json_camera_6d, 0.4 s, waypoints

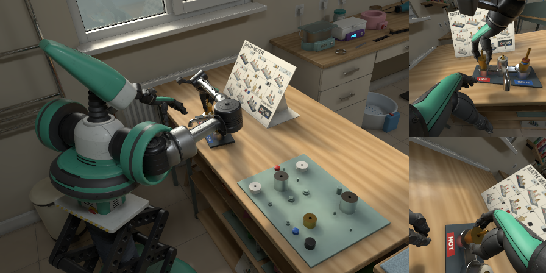R 14 -143 1645, 8 81 58, 36 -57 74, 33, tips 14 22 124, 24 71 125, 6 70 125, -10 43 56, -22 42 51. L -134 -87 1614, 44 86 26, -69 51 -51, 96, tips 15 12 123, 21 -106 124, 4 -106 125, -13 -107 122, -28 -104 102. Base. Camera 927, -10 -81 -58
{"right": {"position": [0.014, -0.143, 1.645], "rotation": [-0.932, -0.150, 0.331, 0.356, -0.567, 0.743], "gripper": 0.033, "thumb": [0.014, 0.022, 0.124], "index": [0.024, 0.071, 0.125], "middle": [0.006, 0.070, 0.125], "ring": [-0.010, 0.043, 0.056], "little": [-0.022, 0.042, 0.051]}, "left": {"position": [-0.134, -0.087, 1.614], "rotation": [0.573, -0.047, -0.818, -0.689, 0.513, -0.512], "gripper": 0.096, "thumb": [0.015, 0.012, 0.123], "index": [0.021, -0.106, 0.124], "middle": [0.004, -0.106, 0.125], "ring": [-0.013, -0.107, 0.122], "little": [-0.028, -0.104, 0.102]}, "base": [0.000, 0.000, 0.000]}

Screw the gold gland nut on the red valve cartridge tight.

{"right": {"position": [0.013, -0.144, 1.647], "rotation": [-0.309, -0.535, 0.786, 0.947, -0.248, 0.204], "gripper": 0.019, "thumb": [0.017, 0.041, 0.120], "index": [0.022, 0.062, 0.123], "middle": [0.006, 0.062, 0.122], "ring": [-0.011, 0.042, 0.056], "little": [-0.021, 0.042, 0.051]}, "left": {"position": [-0.134, -0.087, 1.615], "rotation": [0.573, -0.047, -0.819, -0.689, 0.514, -0.511], "gripper": 0.096, "thumb": [0.015, 0.012, 0.123], "index": [0.021, -0.106, 0.124], "middle": [0.004, -0.106, 0.125], "ring": [-0.013, -0.107, 0.122], "little": [-0.028, -0.104, 0.102]}, "base": [0.000, 0.000, 0.000]}
